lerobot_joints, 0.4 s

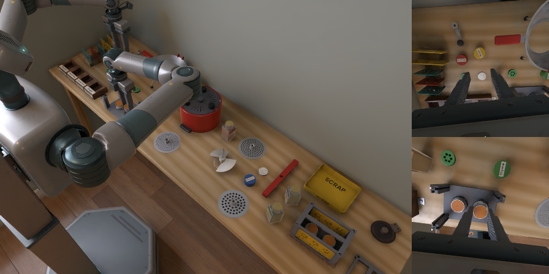R joints 86 1 -96 103 -96 85 -73, 468 121 63, 1 0 -100, -9 -100 0, 36. L joints 106 46 -113 88 101 -79 38, 666 350 145, 0 0 -100, 0 -100 0, 54. Torso joints 722. Base. Camera -115 -799 1117, 49 39 -78, 63 -78 0
{"right_j1.pos": 86.3, "right_j2.pos": 1.1, "right_j3.pos": -95.9, "right_j4.pos": 102.8, "right_j5.pos": -95.7, "right_j6.pos": 85.1, "right_j7.pos": -73.0, "right_grip.pos": 28, "left_j1.pos": 106.1, "left_j2.pos": 46.2, "left_j3.pos": -113.0, "left_j4.pos": 87.7, "left_j5.pos": 101.4, "left_j6.pos": -79.3, "left_j7.pos": 38.3, "left_grip.pos": 42, "t1.pos": 721.9, "forward.pos": 0.0, "left.pos": 0.0, "turn_left.pos": 0.0}

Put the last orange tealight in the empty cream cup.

{"right_j1.pos": 84.6, "right_j2.pos": 1.1, "right_j3.pos": -97.4, "right_j4.pos": 102.2, "right_j5.pos": -97.8, "right_j6.pos": 83.8, "right_j7.pos": -73.1, "right_grip.pos": 26, "left_j1.pos": 106.1, "left_j2.pos": 46.2, "left_j3.pos": -113.0, "left_j4.pos": 87.7, "left_j5.pos": 101.4, "left_j6.pos": -79.3, "left_j7.pos": 38.3, "left_grip.pos": 42, "t1.pos": 721.9, "forward.pos": -0.1, "left.pos": 0.1, "turn_left.pos": 0.0}
